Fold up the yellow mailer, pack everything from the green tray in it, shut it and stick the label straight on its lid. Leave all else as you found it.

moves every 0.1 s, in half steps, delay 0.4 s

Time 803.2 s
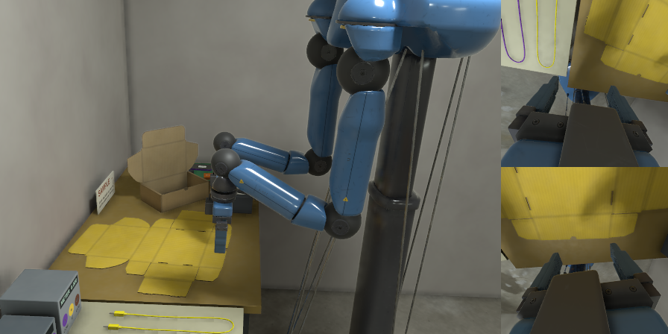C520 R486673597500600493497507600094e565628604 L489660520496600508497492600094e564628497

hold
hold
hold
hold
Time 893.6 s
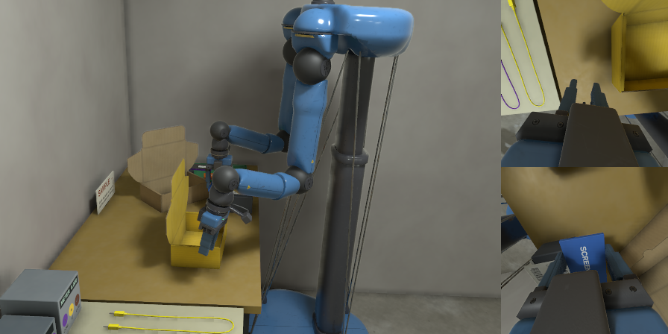C520 R478678652500600501400500508074e542638693 L478677535478597500533508594029e548639588

R487502393
R487504393497498500500
R487504393
R487504393
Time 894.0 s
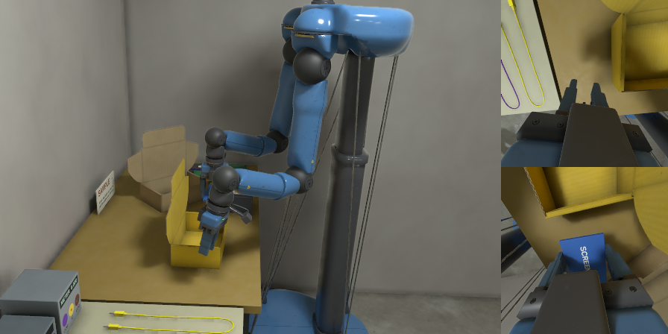C520 R476679631500600501400500507074e534636683 L478677535478597500533508594029e548639588

R487504393
R487504393
R490502400500498500500
R493500440
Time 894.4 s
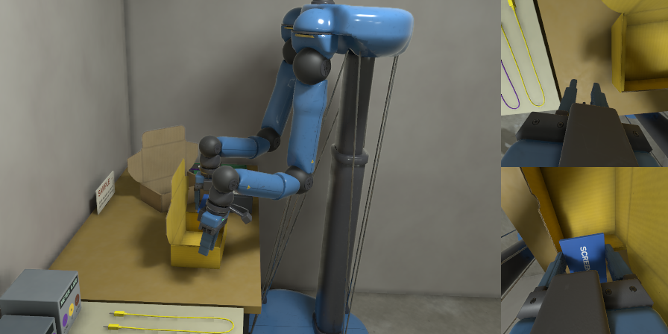C520 R473680608500600501400500506074e525629668 L478677535478597500533508594029e548639588

R497498480
hold
hold
hold
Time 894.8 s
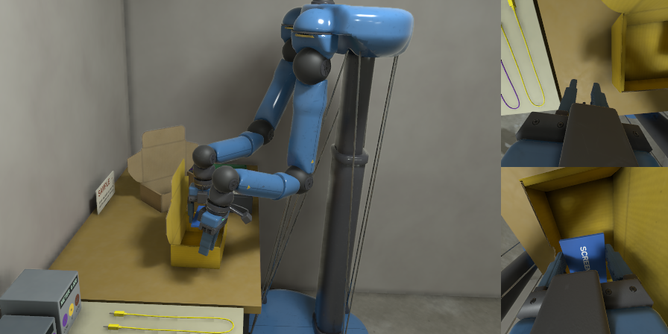C520 R471681585500600501400500505074e517616650 L478677535478597500533508594029e548639588

hold
R500530500
R500558500
R500568503
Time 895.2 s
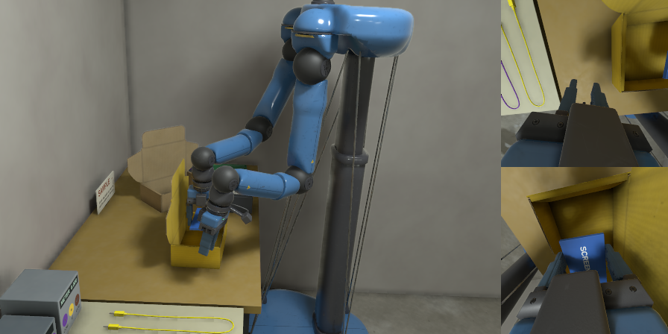C520 R471680582500600501400500505074e516614647 L478677535478597500533508594029e548639588

R499566504
R499562502497500500500
R500554500496500502500
R500540500494500505500
